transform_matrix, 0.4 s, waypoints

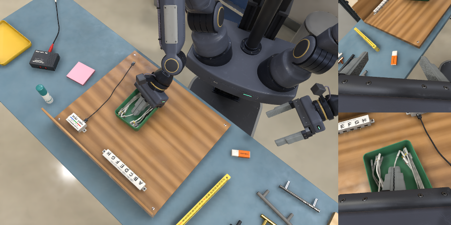R 470 -286 20, 59 -34 -73, -50 -87 0, 1. L 383 144 122, 49 -66 -57, -87 -30 -39, 110. Camera 803 -56 870, -40 -13 -91, -40 92 4
right matrix: 0.636 -0.496 0.591 0.470 -0.365 -0.868 -0.336 -0.286 0.680 -0.002 -0.733 0.020; gripper: 0.001
left matrix: -0.086 -0.869 0.487 0.383 -0.685 -0.303 -0.662 0.144 0.723 -0.390 -0.570 0.122; gripper: 0.110

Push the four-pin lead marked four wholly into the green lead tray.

right matrix: 0.715 -0.230 0.661 0.465 -0.169 -0.973 -0.155 -0.299 0.679 -0.001 -0.734 0.021; gripper: 0.000
left matrix: -0.087 -0.869 0.488 0.382 -0.686 -0.303 -0.662 0.143 0.723 -0.392 -0.569 0.122
